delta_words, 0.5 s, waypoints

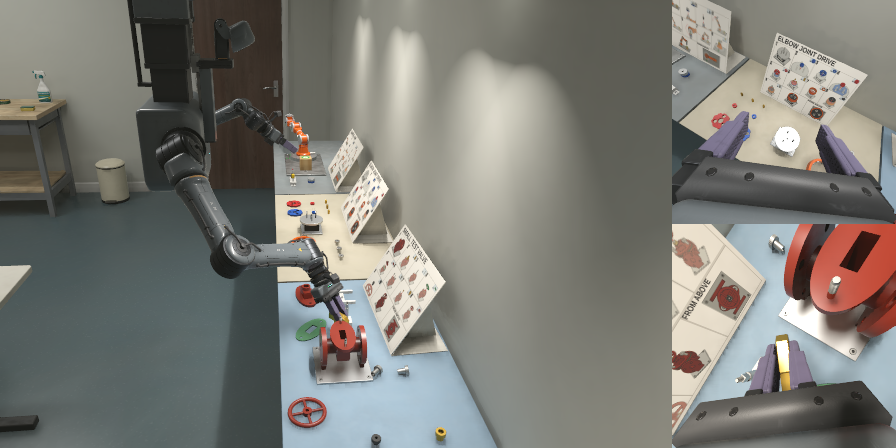R 44 967 1388, 49 83 -28, -64 12 -76, 18. L -192 647 2232, 68 64 36, 47 0 -89, 94. Base. Camera 1856, 1 42 91, 100 -3 0

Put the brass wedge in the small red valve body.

R left 6 up 60 away 19 tipaway 27 cw 11 tipleft 5 close 18 L right 0 B500500500
